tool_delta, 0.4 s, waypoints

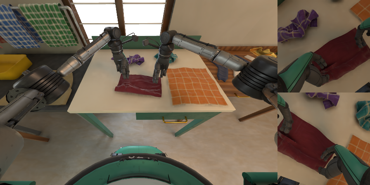R 99 396 367, -14 67 -73, 8 74 67, 26, tips 15 26 125, 24 67 125, 6 68 125, -10 40 66, -21 39 60. L -79 391 398, 9 68 -73, -10 -72 -69, 27, tips 15 -26 124, 23 -68 125, 7 -68 126, -10 -41 66, -22 -39 60. Base. Head 0 48. Camera 1304, 0 81 58, 100 0 0

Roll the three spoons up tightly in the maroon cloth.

R508487499468510496508t501496500i500504500m500504500r500500500l501500500 L503516501529503506510t500506500i500494500m500494500r500500500l501500499 B500500500
